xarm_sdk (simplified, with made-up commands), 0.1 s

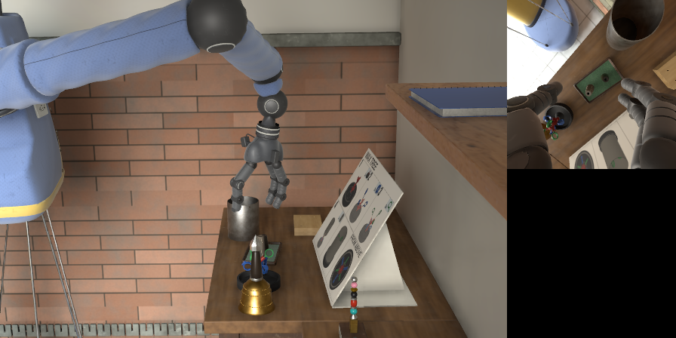R 684 -60 148, -16 7 -98, 82 56 -10, 102, tips 0 -63 177, 15 62 178, -15 62 179. Base. Camera 496 -1908 721, 10 96 -25, 99 -10 -1
arm.set_servo_cartesian([684.0, -60.0, 148.1, -174.3, -8.4, 123.5])
arm.set_gripper_position(570)
arm.move_thumb(0.0, -63.0, 176.7)
arm.move_index(15.2, 61.6, 178.1)
arm.move_middle(-15.2, 61.7, 178.6)
base.move(0.0, 0.0, 0.0)

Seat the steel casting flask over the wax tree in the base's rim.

arm.set_servo_cartesian([678.6, -10.7, 147.9, -176.1, -5.9, 122.8])
arm.set_gripper_position(572)
arm.move_thumb(0.0, -63.3, 176.7)
arm.move_index(15.2, 62.0, 178.1)
arm.move_middle(-15.2, 62.0, 178.6)
